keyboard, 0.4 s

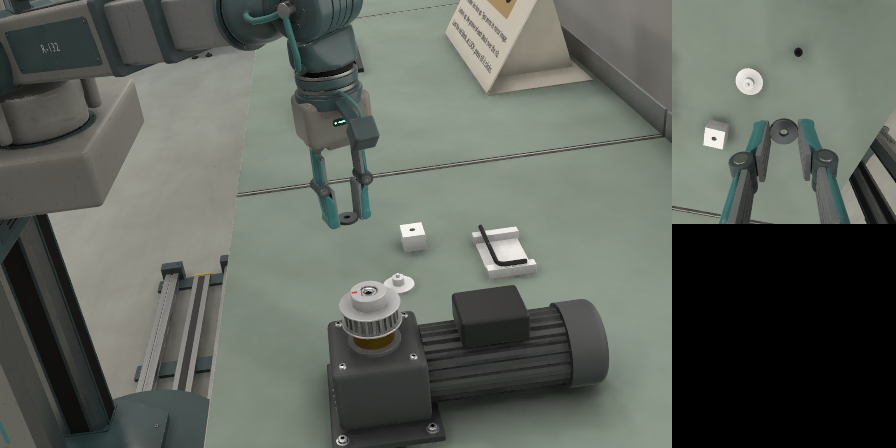R -40 393 752, 0 100 0, -93 0 -37, 24. Camera 503, -6 48 88, 99 13 0

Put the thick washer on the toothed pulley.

> d8 r36 s79 e7 x24
